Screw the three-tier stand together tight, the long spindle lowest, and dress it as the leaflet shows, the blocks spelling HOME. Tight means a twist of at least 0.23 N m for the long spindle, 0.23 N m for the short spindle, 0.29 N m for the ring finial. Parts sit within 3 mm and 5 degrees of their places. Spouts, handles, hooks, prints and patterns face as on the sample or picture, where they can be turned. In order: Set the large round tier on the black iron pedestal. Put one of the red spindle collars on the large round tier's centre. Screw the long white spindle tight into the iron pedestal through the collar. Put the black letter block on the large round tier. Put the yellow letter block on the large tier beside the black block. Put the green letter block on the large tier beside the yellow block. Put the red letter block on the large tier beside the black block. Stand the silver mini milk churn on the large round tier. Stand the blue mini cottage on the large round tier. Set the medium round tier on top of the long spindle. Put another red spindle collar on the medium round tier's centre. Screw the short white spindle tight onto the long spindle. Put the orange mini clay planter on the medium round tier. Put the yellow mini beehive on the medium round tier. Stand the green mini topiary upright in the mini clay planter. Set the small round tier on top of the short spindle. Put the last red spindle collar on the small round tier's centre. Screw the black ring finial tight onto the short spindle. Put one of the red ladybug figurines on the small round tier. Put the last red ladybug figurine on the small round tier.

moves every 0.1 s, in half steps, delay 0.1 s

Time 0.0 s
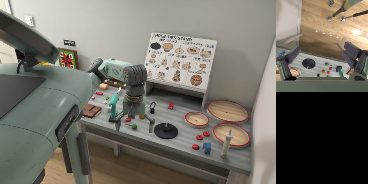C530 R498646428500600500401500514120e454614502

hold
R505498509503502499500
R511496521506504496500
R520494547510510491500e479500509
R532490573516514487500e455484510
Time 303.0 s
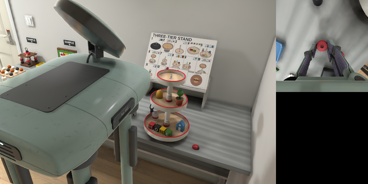C530 R494699541515599501510500400033e404650502

R497414492
R503400486498500499500
R514394480
R522392476
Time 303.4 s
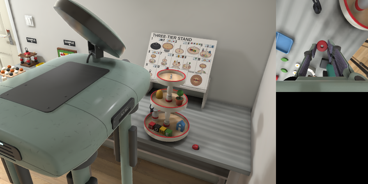C530 R494681539516599501510500400033e404642502

R526392472
R529396470499500497500
R531398469
R531398469
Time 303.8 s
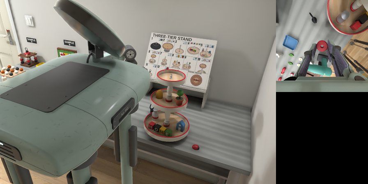C530 R500659533516599501510500400033e408629504

R534396468496500499500
R537396467
R537400467
R539398466499500497500
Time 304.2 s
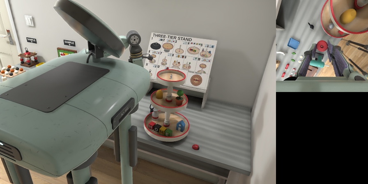C530 R506638526517599500510498400033e415616506

R539400466
R543404467500500496500
R548408465
R558426461501500496500
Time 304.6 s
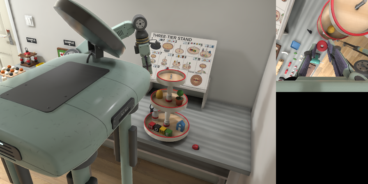C530 R515617519519598499509498400033e424603506

R569444456e569468521
R581466448502500501500e578474526
R584486445503500503500e584478526
R579500445502500505500e584486526
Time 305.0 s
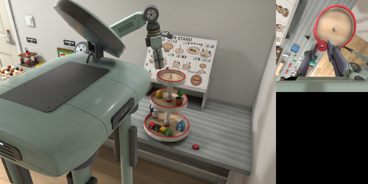C530 R529607509519598501509499400033e438594508

R565508455500500504500e575498527
R544512470e550504520
R524514483500500500500e524504509
R509510493e507504505
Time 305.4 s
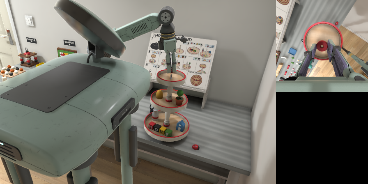C530 R541608501516599501510500400033e453592513

hold
hold
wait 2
R500504500e503508508
R500508500e506514513
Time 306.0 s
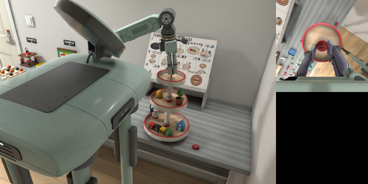C530 R542609500516599502509500400033e454593513

Re505512510
hold
hold
hold
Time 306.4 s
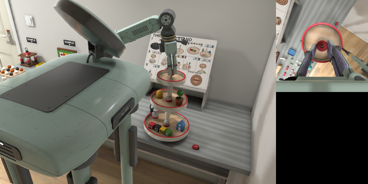C530 R542610500516599501509500400033e455595515

R501502503
hold
R500504500
R501506498
R500508500
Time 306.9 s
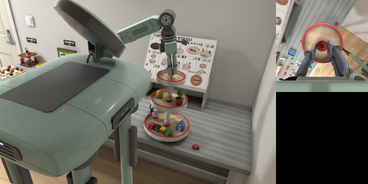C530 R542611500516599501509500400033e455595515

R500510500
R500510500
R500510500
R500510500
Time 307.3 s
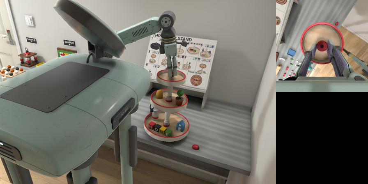C530 R542613500516599502509500400033e455596516

R500512500
R500510500
R500510500
R500510500
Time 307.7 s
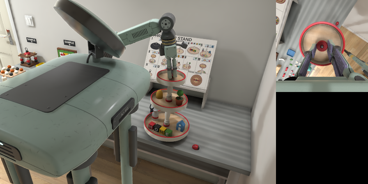C530 R542615500516599502509500400033e454597516

R500510500
R500510500
R500510500
hold
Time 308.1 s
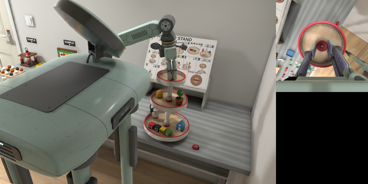C530 R542616500516599501509500400033e454598517

R500500500
hold
hold
hold
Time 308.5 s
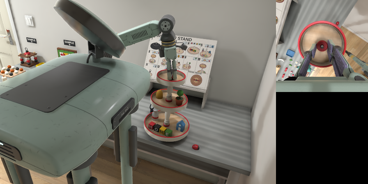C530 R542616500516599502509500400033e454597517

hold
R500500500500500500510
R500500500500500500509
hold
hold
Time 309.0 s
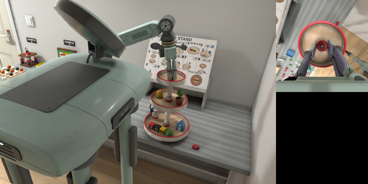C530 R542617500516599502509500400038e454597517

hold
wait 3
R500496500
hold
hold
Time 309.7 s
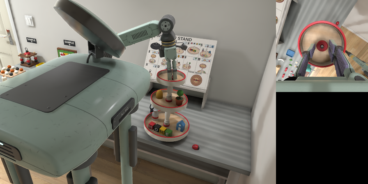C530 R542616500516599502509500400042e454597517

hold
R498486499
R495470502
R487458510501496498500
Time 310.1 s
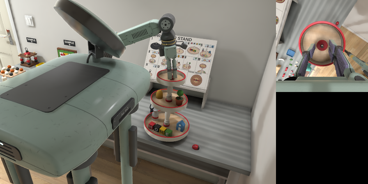C530 R542614500516599501509500400042e454597516

R478456524503490497500
R463462550504484495500
R453474572504482495489
R452488584501482496500
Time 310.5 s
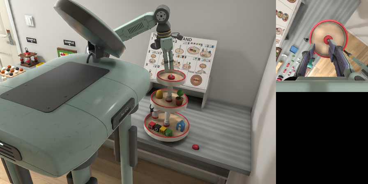C530 R537607505518598504516501401042e451595514

R456500584501482498500
R468522571503482499500
R474546561503482499500
R478574550503480497500
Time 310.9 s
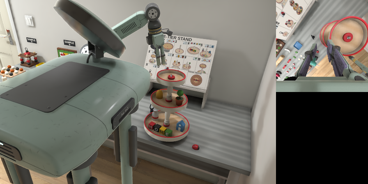C530 R528608523520598508530502405031e443599514

R481592544504478495500
R484602537507478494500
R485608533507478492500
R487608527506480491500
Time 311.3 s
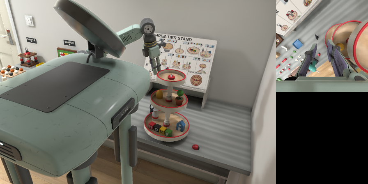C530 R524627532521597514544504410031e433608515

R488608525504480491500
R489608523504480491500e458566498
R489610523506480490500
R489610522506480490500
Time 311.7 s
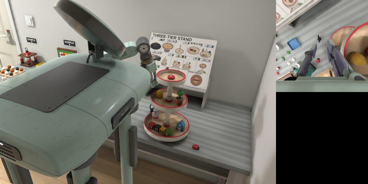C530 R522649537525595520557503418031e423621515

R491606518504482491500
R494590515504484491500
R496578511503486493500
R498554506502490494500
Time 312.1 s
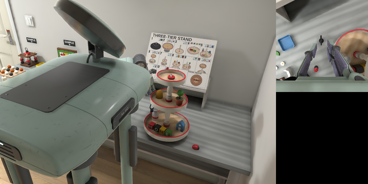C530 R521670541529592527567501426031e416633513

R497536501501494496500
R497516501
hold
hold
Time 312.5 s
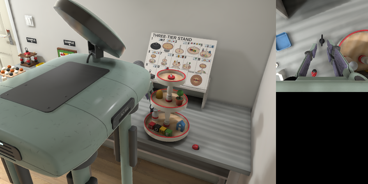C530 R520677542529591529570500428031e414638512

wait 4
R500502500
hold
R500502500
hold
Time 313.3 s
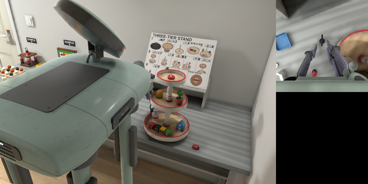C530 R520677542529591529570500428031e414638512

hold
R505512504498500499500
R510526508
R514542514
R515548517499500502500
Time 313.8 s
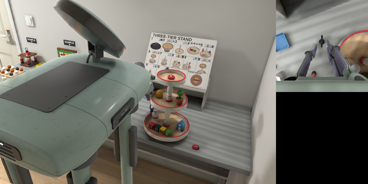C530 R521680543530591528569499428031e415639513

R512540513
R510528508
R503514503
hold
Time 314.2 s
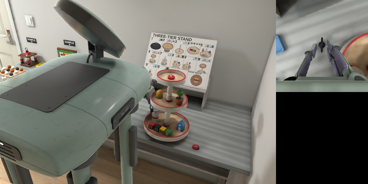C530 R524688545529592528569500428031e417643515

hold
R500500500500500500469
hold
hold
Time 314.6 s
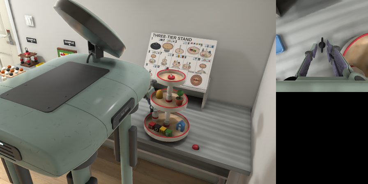C530 R524688545529592528570500428028e417643515

hold
hold
hold
hold
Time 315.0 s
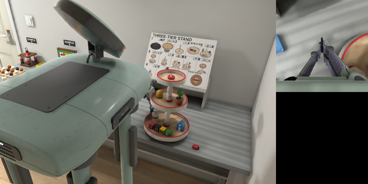C530 R524688545529592528569500428006e417643515

hold
hold
hold
hold
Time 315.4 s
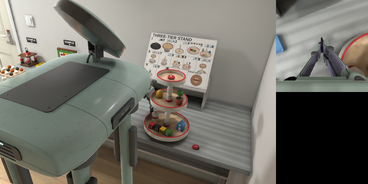C530 R524688545529592528569500428005e417643515

hold
R495488496
R491470490
R488440482
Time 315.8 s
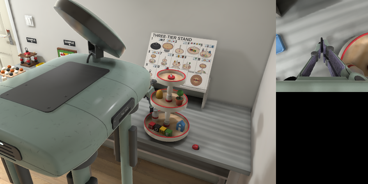C530 R523686545529592528570500428005e417643515

R487418478500502500500
R492400476498504499500e498460493
R497394475498506499500
R503392475498506499500
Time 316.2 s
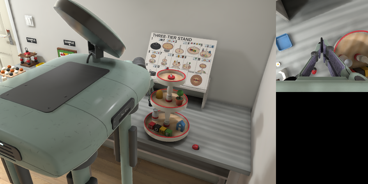C530 R521669540530592527568499427005e415636513

R505392476498504499500
R508390475498504499500
R509390476498506499500
R511390477498506499500
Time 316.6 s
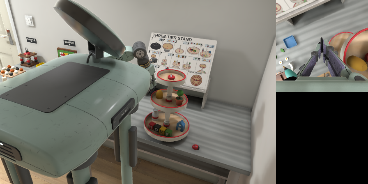C530 R522647535531592525566498425005e418625512

R511392478498506499500
R509392476
R510394474498504499500
R513392473498506499500
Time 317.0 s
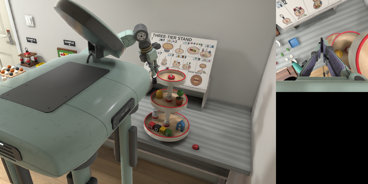C530 R524627531532592523563497422005e424613512

R514394471498506499500e541446495
R516400465500504500500e542448493
R517406462500504500500e541446488
R521430457500504500500
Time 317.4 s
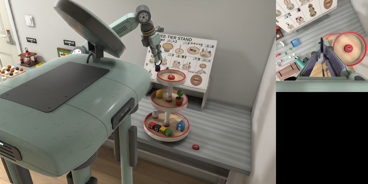C530 R527603523533592520560496420005e432601510

R526452450501504498500
R536476435501504498500
R546490421501504498500e543482506
R548500422500504500500e552494520
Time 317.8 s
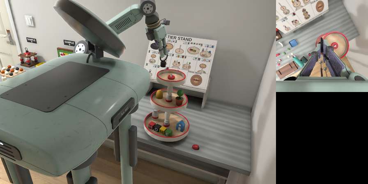C530 R533594511534592520557496418005e439592507

R542508437498504499500e547502523
R528512457499504497500e531502514
R517512474
R506508490
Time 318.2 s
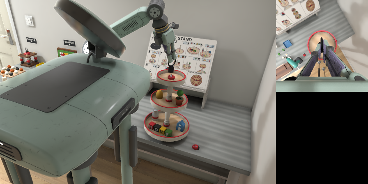C530 R540595500535592519555496417005e448591510

hold
hold
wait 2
R500504500498500499500
R500508500496500499500
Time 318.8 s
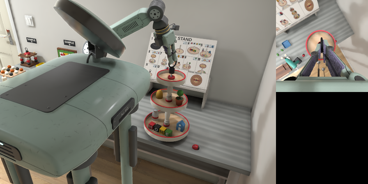C530 R541596499536592519555495417005e448592511

R500508500
hold
hold
hold
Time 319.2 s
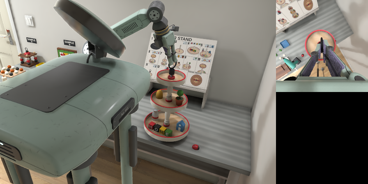C530 R541598499536592517555494417005e448593511

R500502500
R499504502
R499508502
R498510499
R498510499
